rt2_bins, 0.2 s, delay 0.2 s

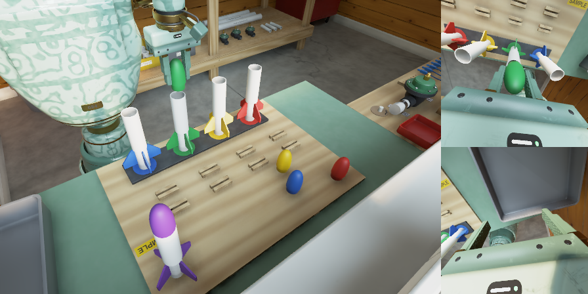R 478 -254 249, 0 0 -100, 0 -100 0, 110. L 349 220 279, -1 -1 -100, 15 -99 0, 38. Base. Camera 909 68 620, -63 30 -71, 43 90 1

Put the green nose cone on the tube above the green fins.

0 128 128 128 128 128 128 0 125 127 121 128 128 128 189 128 128 128
